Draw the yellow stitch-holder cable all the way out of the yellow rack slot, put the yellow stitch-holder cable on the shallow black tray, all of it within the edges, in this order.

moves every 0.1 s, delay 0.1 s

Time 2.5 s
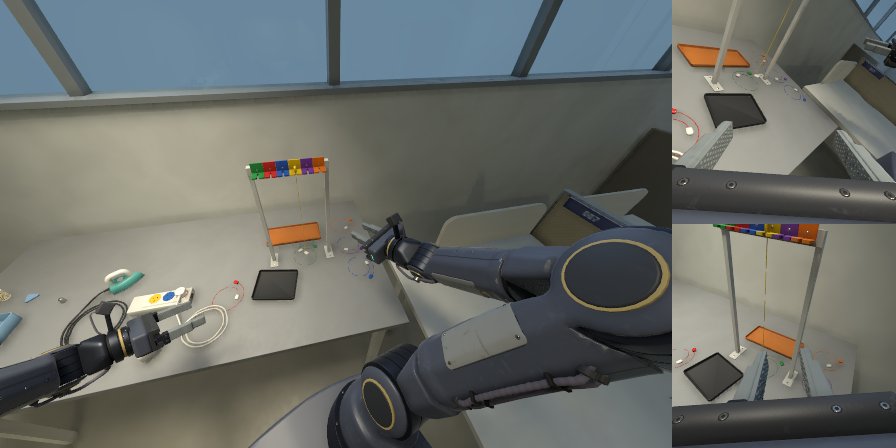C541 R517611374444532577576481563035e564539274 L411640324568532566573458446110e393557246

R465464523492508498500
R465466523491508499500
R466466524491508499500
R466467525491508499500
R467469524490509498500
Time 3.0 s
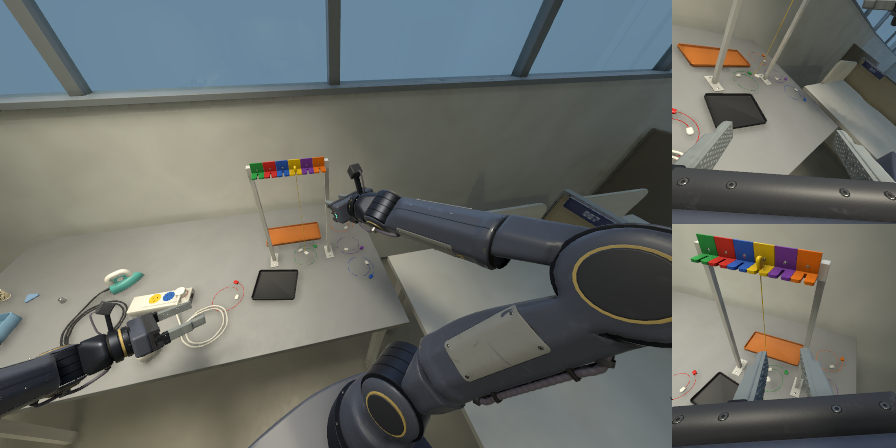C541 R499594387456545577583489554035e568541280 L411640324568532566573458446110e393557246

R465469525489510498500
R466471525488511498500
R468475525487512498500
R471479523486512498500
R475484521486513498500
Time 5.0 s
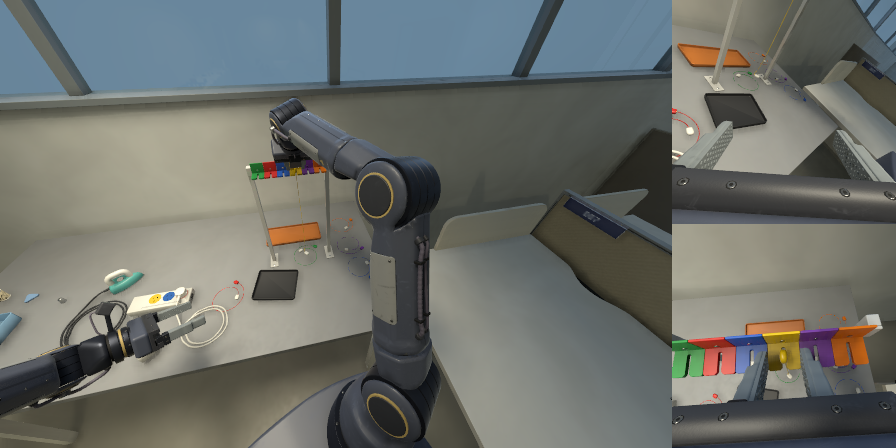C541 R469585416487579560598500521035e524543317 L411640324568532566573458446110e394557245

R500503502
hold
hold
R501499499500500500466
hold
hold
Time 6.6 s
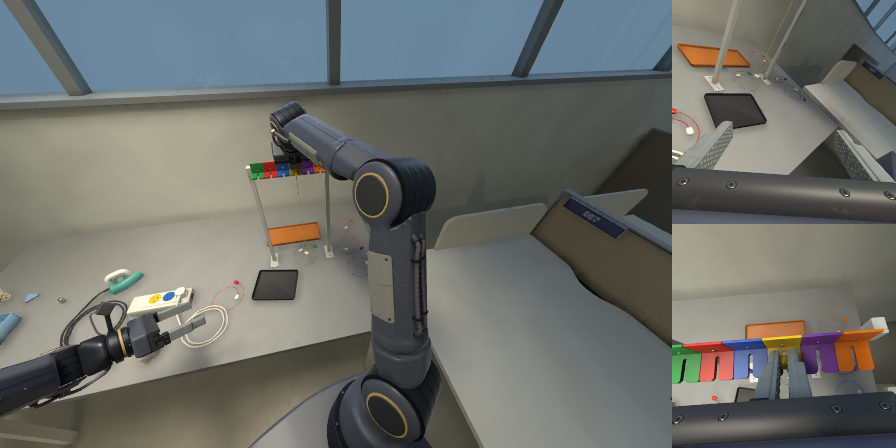C541 R469586417487579560598500521008e523543318 L411640324568532566573458446110e394557245

hold
hold
hold
R502496494
R504493488
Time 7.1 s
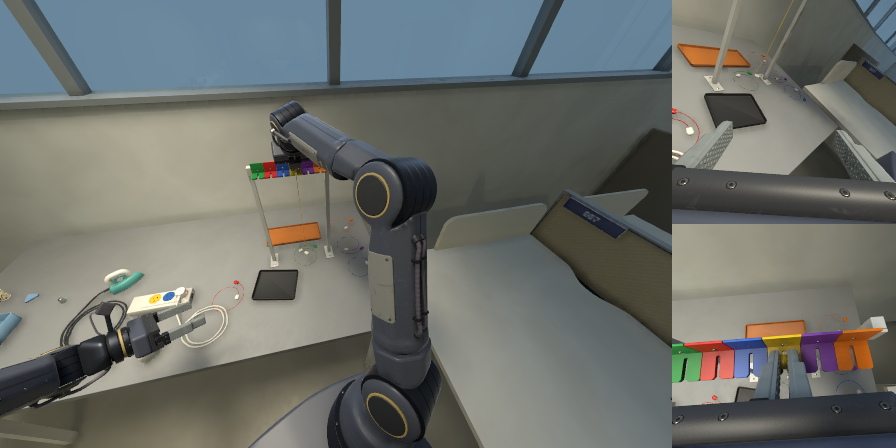C541 R469586417487579560598500521008e523543318 L411640324568532566573458446110e394557245

R505493479
R506496472
R504499467
R502499464499499501500
R496500464498498501500
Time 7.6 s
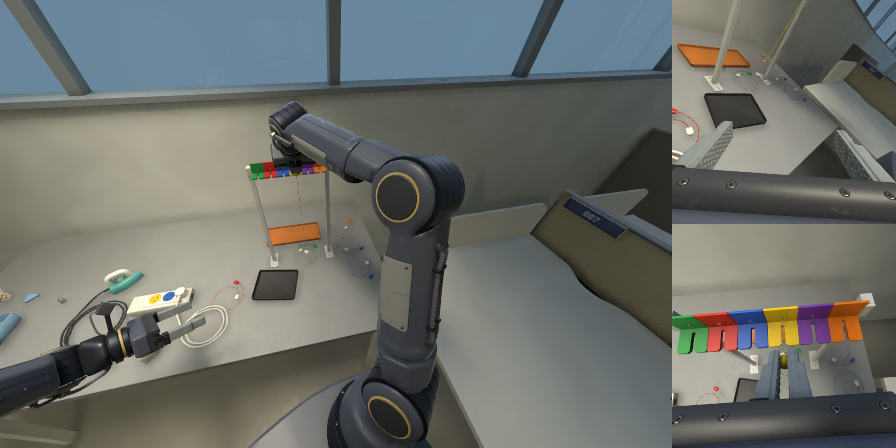C541 R471584406487579560598500521008e529539311 L411640324568532566573458446110e394557245

R492500466498498501500
R488502471499498501500
R487504476499498501500
R488505481499498501500
R489505484499498501500
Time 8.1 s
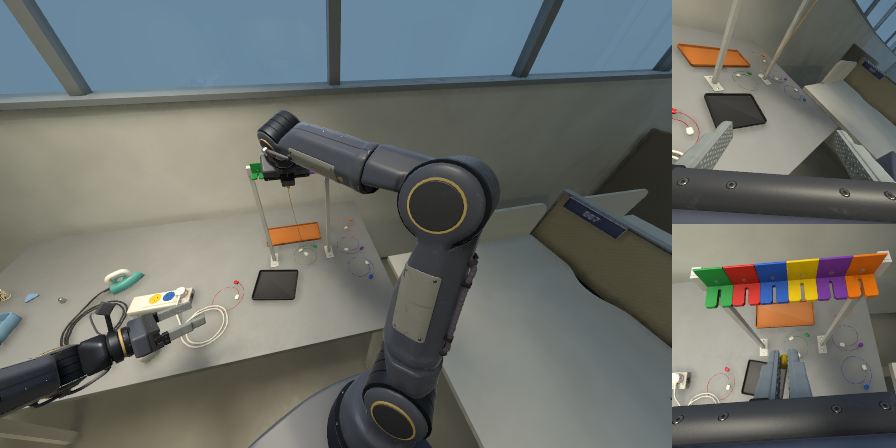C541 R467584392484579559597502524008e535537305 L411640324568532566573458446110e394557245

R490504486499499501500
R490504486499499501500
R492505487499499501500
R493505487
R493504486499499501500
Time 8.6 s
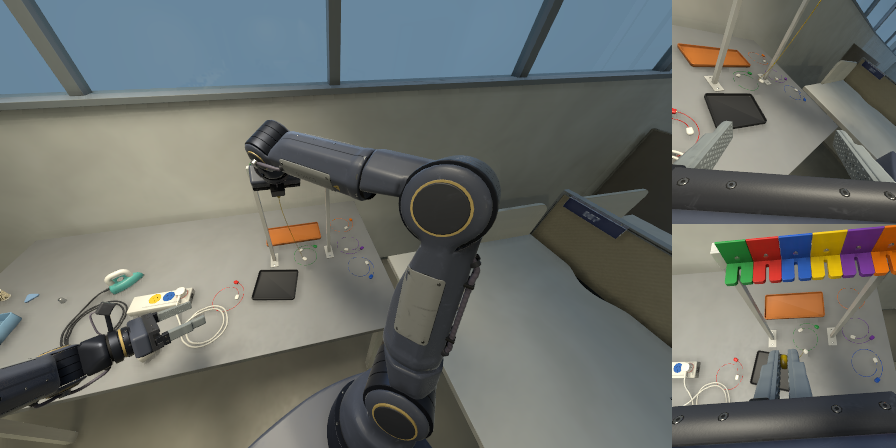C541 R461588384481580556596504526008e535536304 L411640324568532566573458446110e394557245

R493504485
R494504486499499501500
R495504485
R496504485500498501500
R497503486
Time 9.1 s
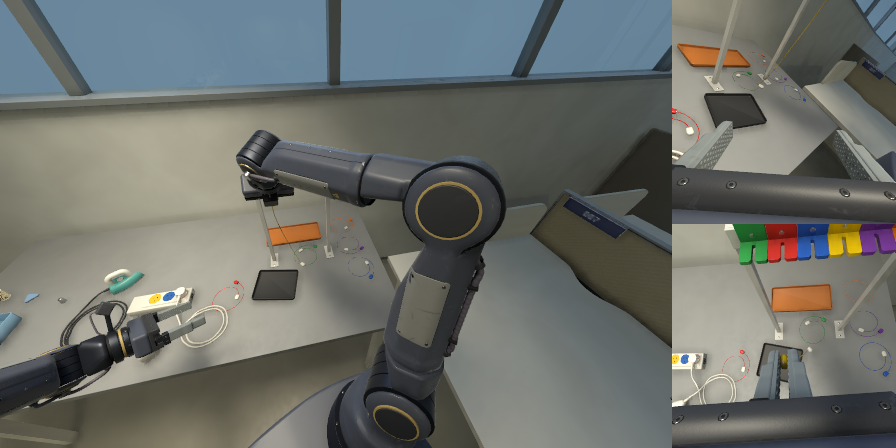C541 R457590377479581555596506528008e536536302 L411640324568532566573458446110e394557245

R499502491
R500500496499500500500
hold
hold
R501500499
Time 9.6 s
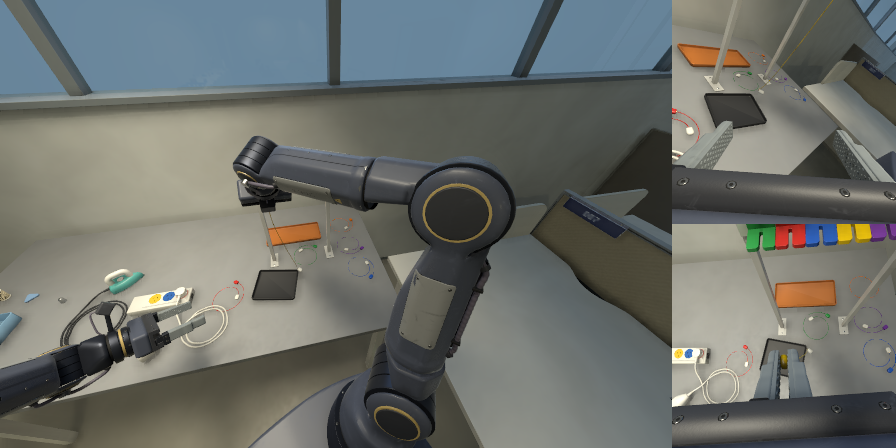C541 R456591373478581554595507529008e537536302 L411640324568532566573458446110e394557245

hold
hold
hold
hold
hold
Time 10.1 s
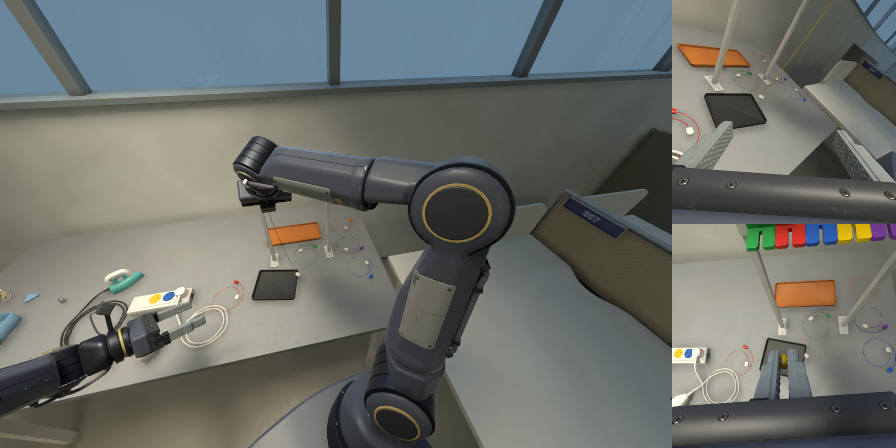C541 R456591373478581554595506529008e537536302 L411640324568532566573458446110e394557245

hold
hold
hold
hold
hold
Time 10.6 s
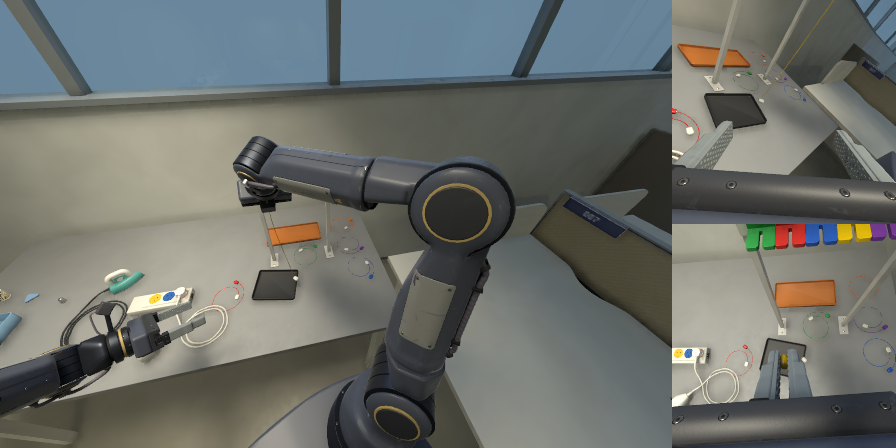C541 R456591373478581554595506529008e537536302 L411640324568532566573458446110e394557245

hold
hold
hold
hold
hold
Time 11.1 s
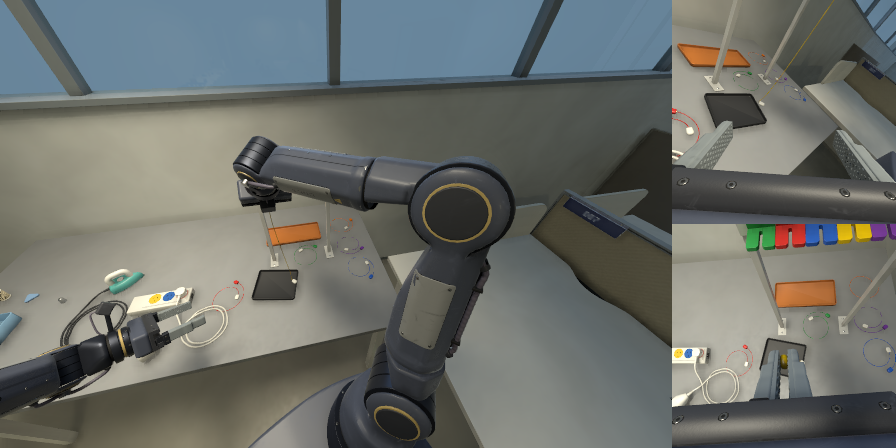C541 R456591373478581554595506529008e537536302 L411640324568532566573458446110e394557245

hold
hold
hold
hold
hold
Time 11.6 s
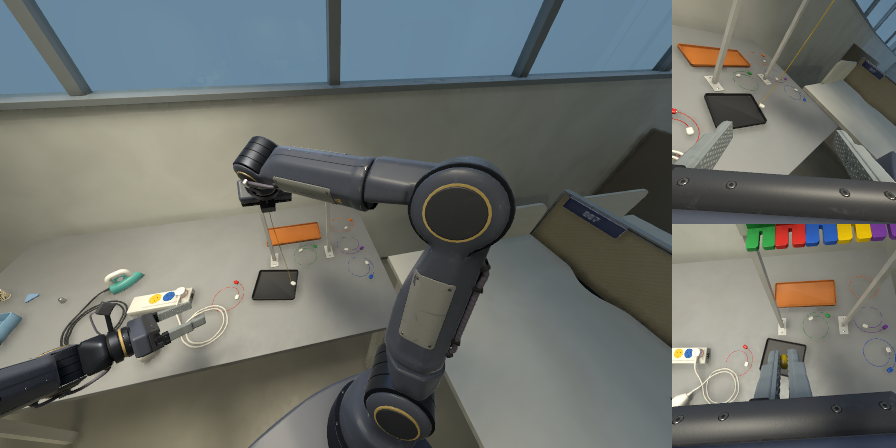C541 R456591373478581554595506529008e537536302 L411640324568532566573458446110e394557245

hold
hold
hold
hold
hold
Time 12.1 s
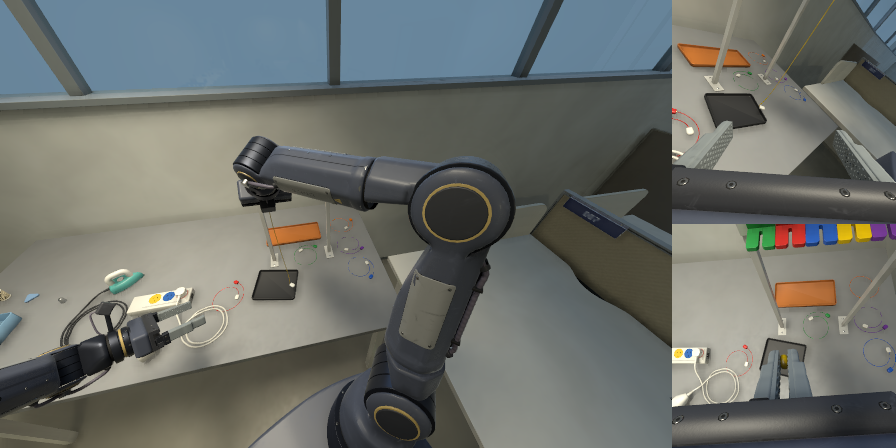C541 R456591373478581554595506529008e537536302 L411640324568532566573458446110e394557245

hold
hold
hold
hold
hold
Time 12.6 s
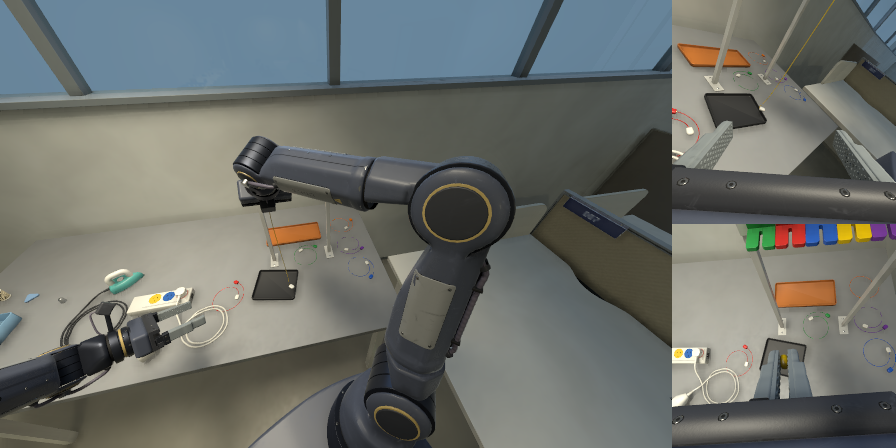C541 R456591373478581554595506529008e537536302 L411640324568532566573458446110e394557245

hold
hold
hold
hold
hold
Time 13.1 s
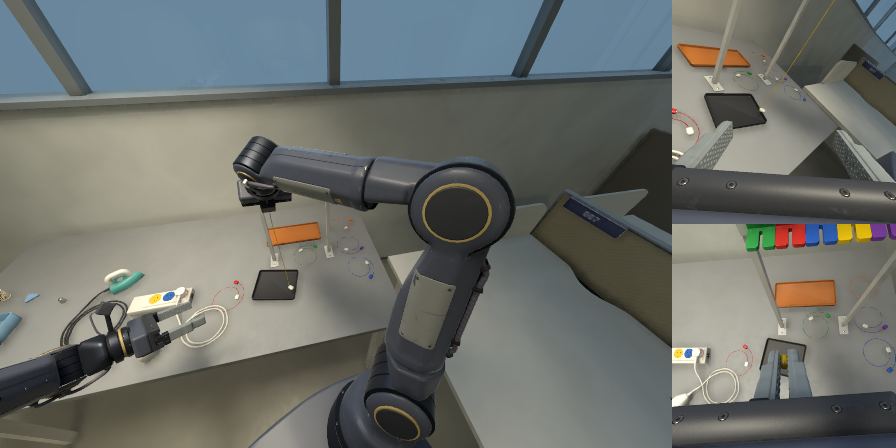C541 R456591373478581554595506529008e537536302 L411640324568532566573458446110e394557245

hold
hold
hold
hold
hold
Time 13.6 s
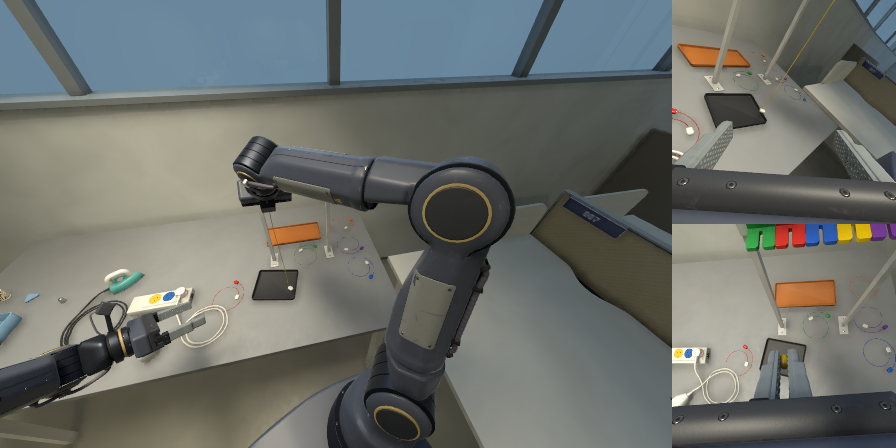C541 R456591373478581554595506529008e537536302 L411640324568532566573458446110e394557245

hold
hold
hold
hold
R497509492499500501500
R492519485497500502500
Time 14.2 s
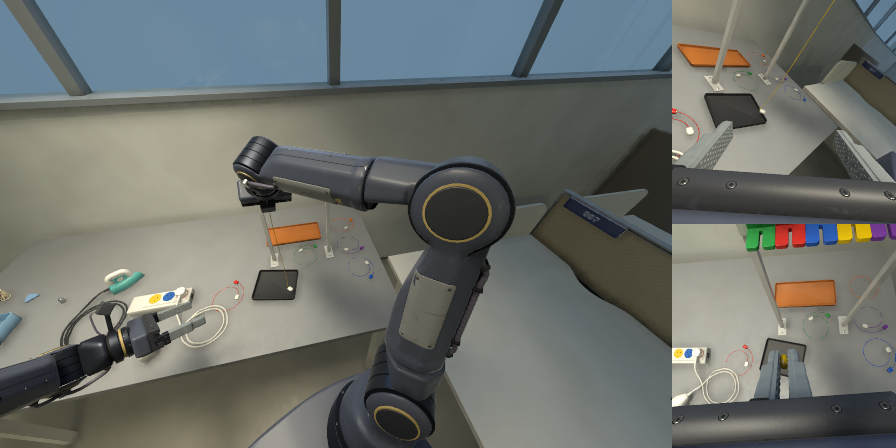C541 R456591373478581554595506529008e537536302 L411640324568532566573458446110e394557245

R487528479496501503500
R483533477495501504500
R478538476494502505500
R474541479494502505500
R472544485494503505500
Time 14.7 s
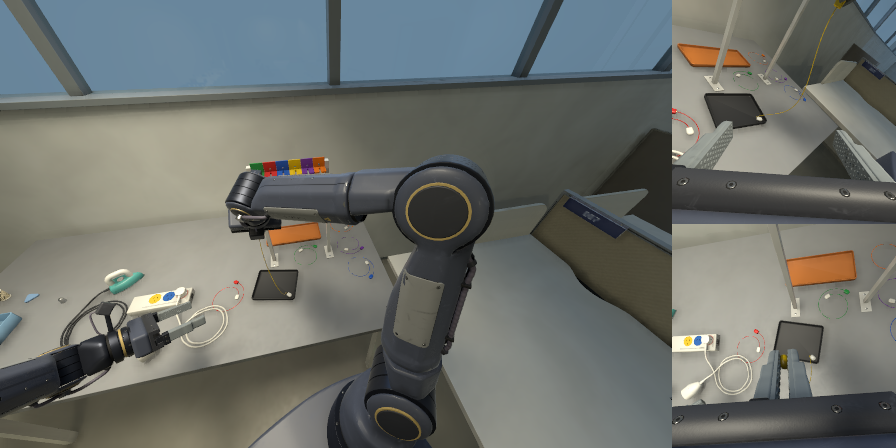C541 R447608363474584548595515526008e532536303 L411640324568532566573458446110e394557246

R474544494495503504500
R481543510497503503500
R489541525498502502500
R499536536499502501500
R507532542499502501500
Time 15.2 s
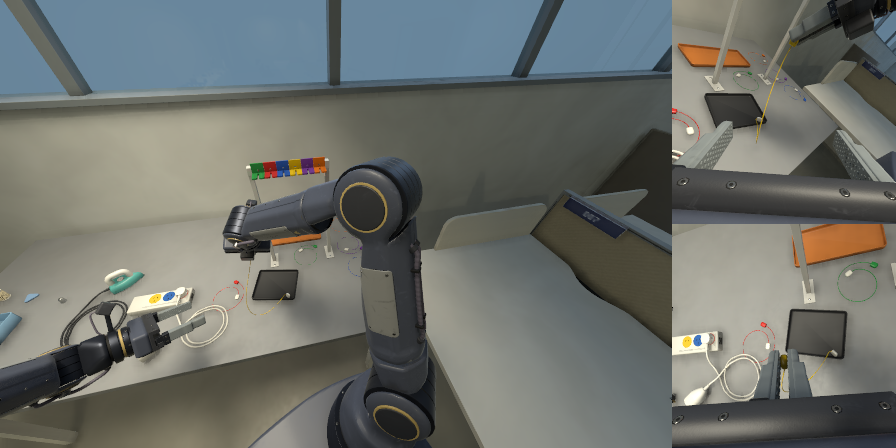C541 R437630367472586543596521520008e516540310 L411640324568532566573458446110e394557246

R512527545500502501500
R515525545
R518525544501501500500
R520525543501502499500
R522527541
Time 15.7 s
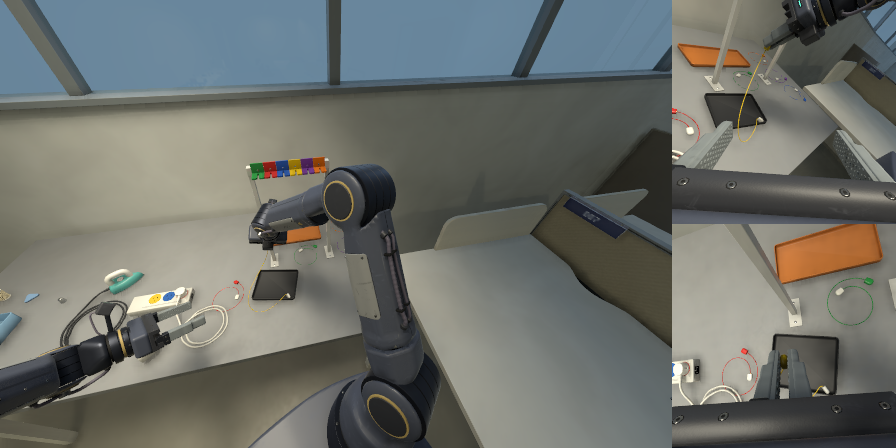C541 R443645389473586544596521517008e511549324 L411640324568532566573458446110e394557245

R525529538
R529532532501502500500
R530533525501502499500e499518518
R533537516502502499500
R535539505503501499500
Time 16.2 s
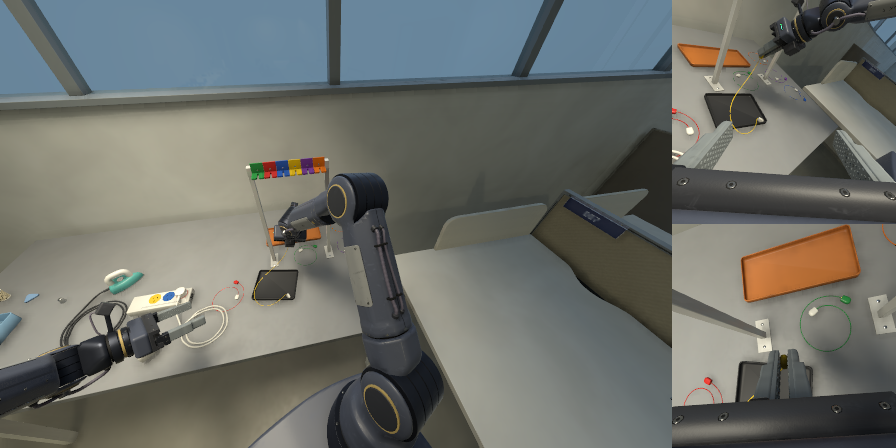C541 R457662407476586546597520515008e512559336 L411640324568532566573458446110e394557245

R535537491505501498500
R533535478505501498500
R529530467505500498500
R525525461505500498500e429516464
R517521458505501498500e433522461
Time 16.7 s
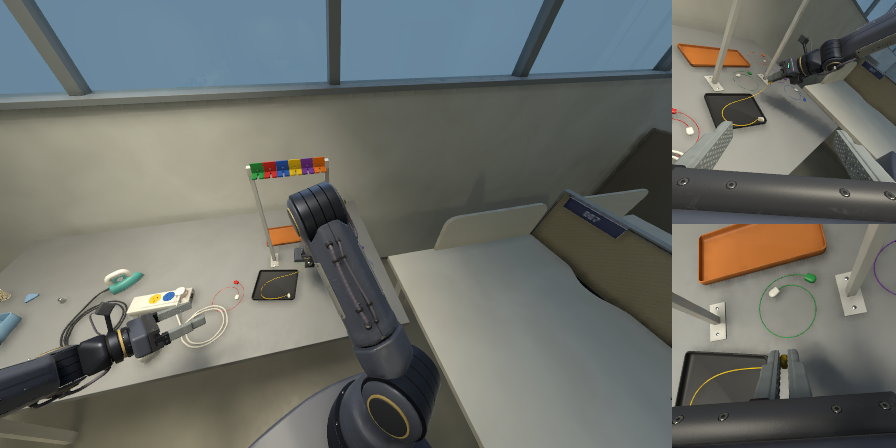C541 R472679400478583551597517515008e494563331 L411640324568532566573458446110e394557245

R508520456505501498500e433532456
R489518463505501498500e435539447
R472515474505500499500e444542444
R462513485504500499500e458538450
R461510495503500499500e473531462
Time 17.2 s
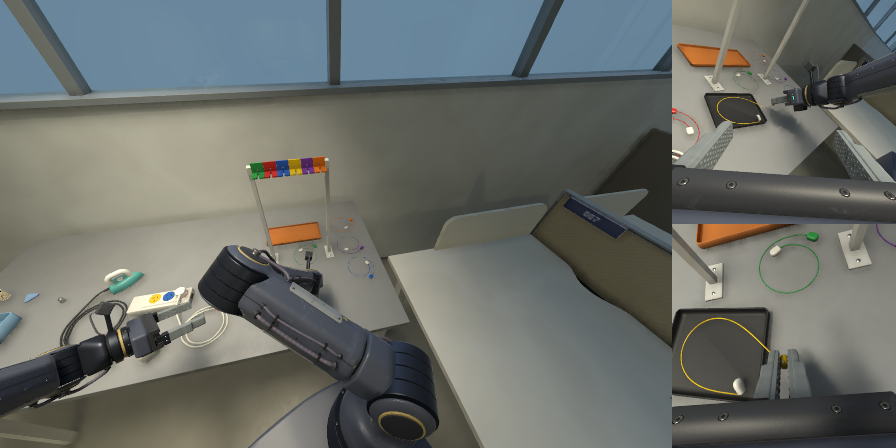C541 R469689380481578559598512516008e461579306 L411640324568532566573458446110e394557245

R463510503503501499500e481528472
R468510506503500500500e485529479
R477511506504500500500e487531483
R488512504504500499500e489532484
R495508502e493522489
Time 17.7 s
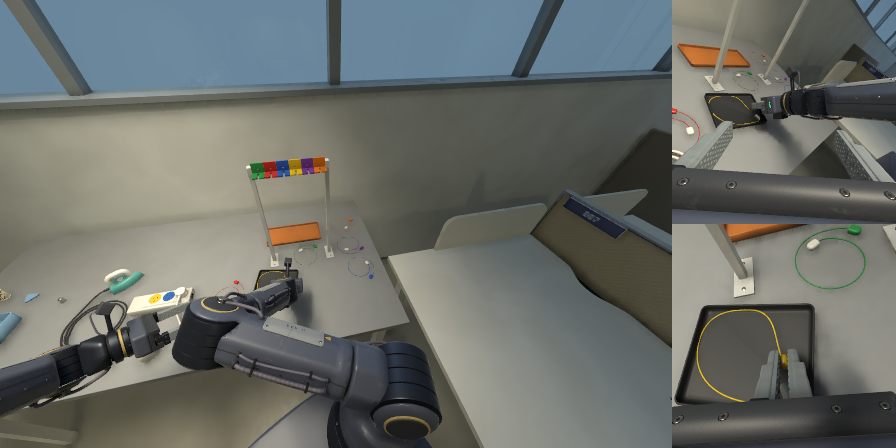C541 R453694382482576563598510516008e451594292 L411640324568532566573458446110e394557245

hold
hold
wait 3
R501499501
hold
R501500501
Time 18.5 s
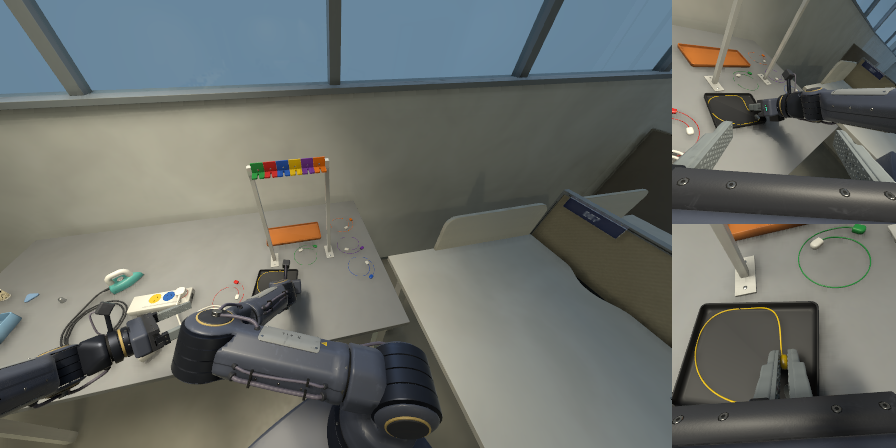C541 R452696383483574565598509516008e449599289 L411640324568532566573458446110e394557245

hold
hold
hold
R501499500500500500516
hold
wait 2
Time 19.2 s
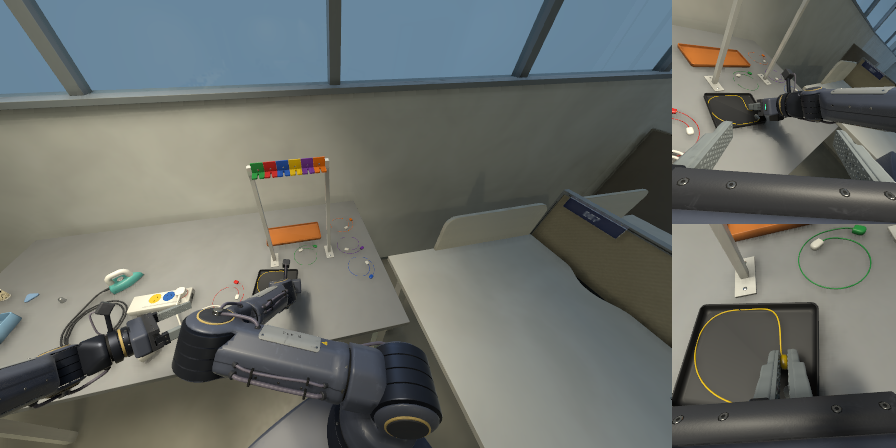C541 R452696383483574565598509516008e449599289 L411640324568532566573458446110e394557245

hold
hold
R502496499
R502489498e500495494
R501480496e502486492
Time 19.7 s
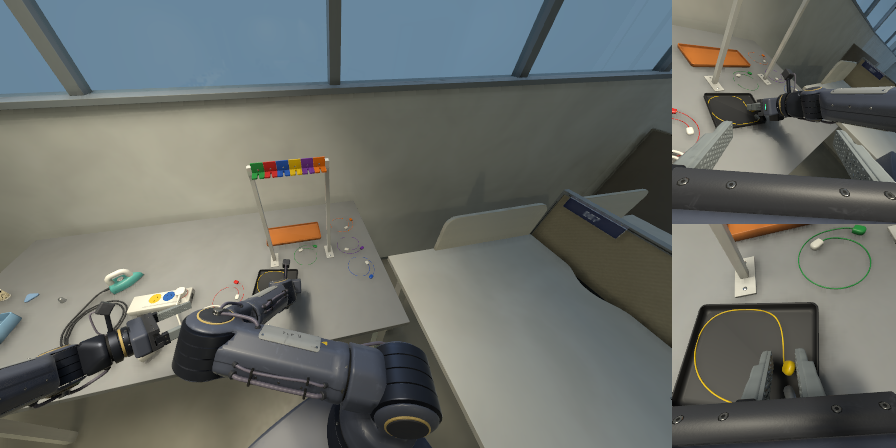C541 R452696383483574565598509516024e449599289 L411640324568532566573458446110e394557245

R500472493500499500500e506472493
R499465489499497498540e513456496
R498459483497494496540e523441501
R497457478495492495540e534431505
R496458475495491494540e545428511
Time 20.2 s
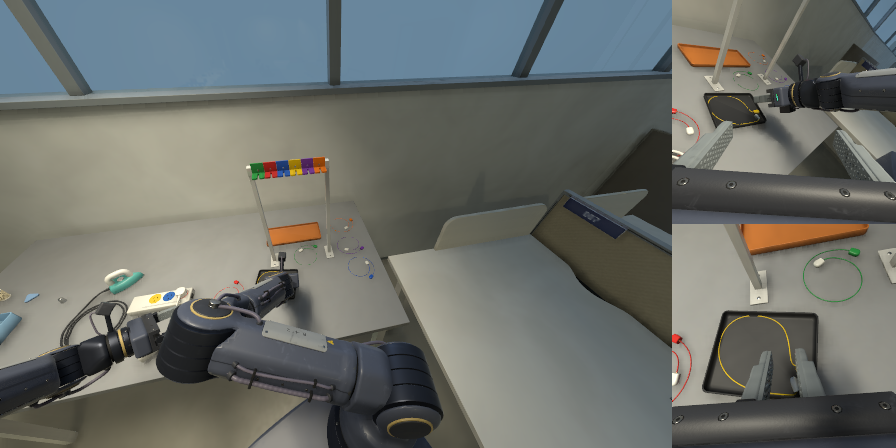C541 R451684379482575564598507518024e454582286 L411640324568532566573458446110e394557245

R496465475496492494540e552435518
R496470477496493495527e555445524
R498479483497495497500e545463523
R500489491
hold
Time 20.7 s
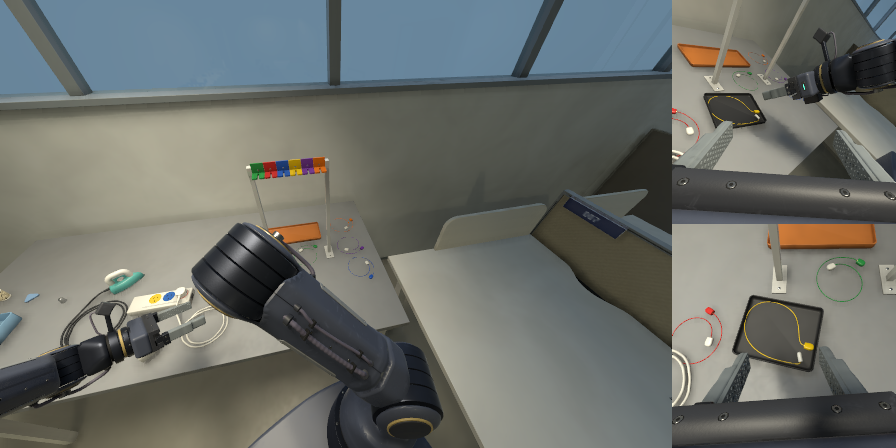C541 R449664367481582555595500532075e478553293 L411640324568532566573458446110e394557246

hold
hold
hold
hold
hold
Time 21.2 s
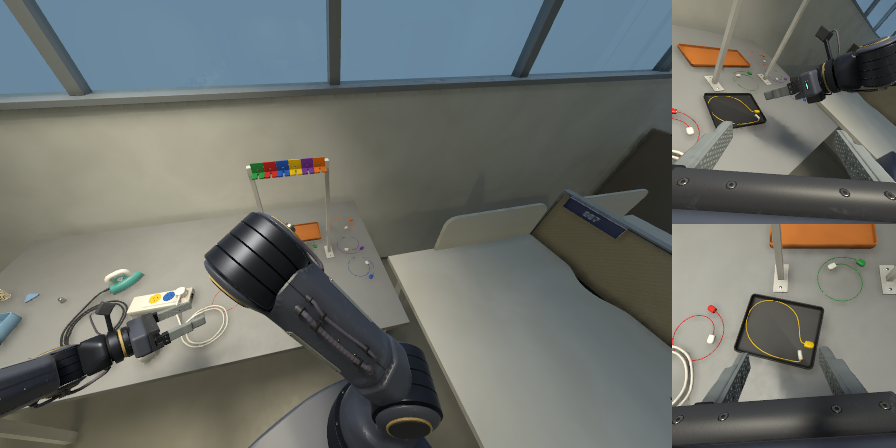C541 R449664366481582554595500532075e480551294 L411640324568532566573458446110e394557245

hold
hold
hold
hold
hold
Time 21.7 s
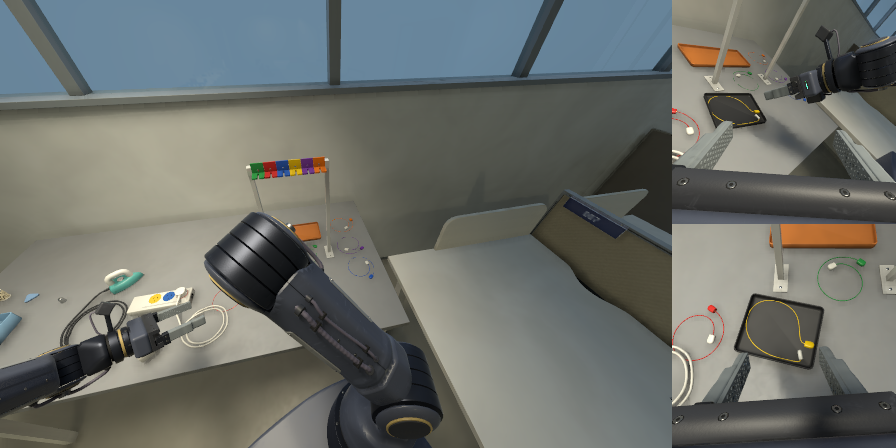C541 R449664366481582554595500532075e480551294 L411640324568532566573458446110e394557245

done
